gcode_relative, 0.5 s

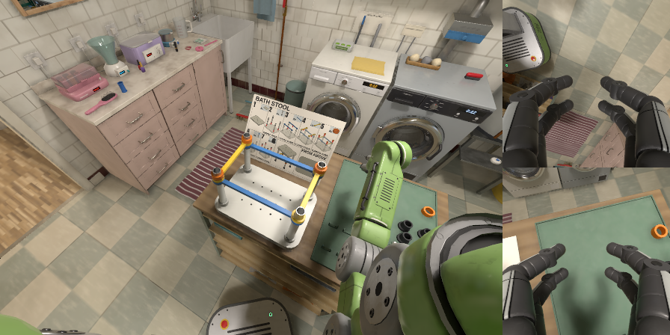R 486 -568 178, 31 -49 -81, -79 -60 5, 51, tips 19 -33 147, 18 34 147, -18 33 146, -18 -33 147. L 163 585 162, 0 0 -100, 26 97 0, 34, tips 18 25 146, 18 -25 146, -18 -25 147, -18 25 147. Base. Head -9 52. Camera 106 -12 805, 61 -10 -79, -17 -99 0

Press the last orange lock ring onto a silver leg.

T1 G91 G1 X-59.0 Y-116.1 Z-34.8 A-7.0 B-5.8 C-15.8 S51.4
T2 G91 G1 X0.1 Y-0.4 Z0.2 A0.0 B0.0 C0.0 S34.6
